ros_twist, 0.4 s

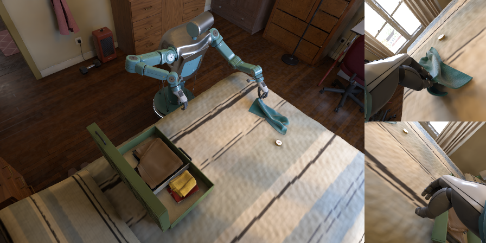R 467 -376 192, -7 0 -100, 100 0 -7, 36, tips 15 21 124, 21 72 125, 4 72 125. L 746 245 113, 13 1 -99, -99 -3 -13, 0, tips 15 -38 125, 24 -50 126, 5 -52 125. Base. Camera 1229 -1156 1409, -42 45 -79, 66 75 7

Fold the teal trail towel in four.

right_twist: {linear: {x: 0.002, y: 0.002, z: -0.001}, angular: {x: 0.00, y: 0.00, z: 0.00}}
right_gripper: {position: 0.036}
right_thumb: {thumb_x: 0.000, thumb_y: 0.000, thumb_z: 0.000}
right_index: {index_x: 0.000, index_y: 0.000, index_z: 0.000}
right_middle: {middle_x: 0.000, middle_y: 0.000, middle_z: 0.000}
left_twist: {linear: {x: -0.001, y: -0.003, z: 0.000}, angular: {x: 0.00, y: 0.00, z: 0.00}}
left_gripper: {position: 0.000}
left_thumb: {thumb_x: 0.000, thumb_y: 0.000, thumb_z: 0.000}
left_index: {index_x: 0.000, index_y: 0.000, index_z: 0.000}
left_middle: {middle_x: 0.000, middle_y: 0.000, middle_z: 0.000}
cmd_vel: {linear: {x: 0.000, y: 0.000}, angular: {z: 0.000}}
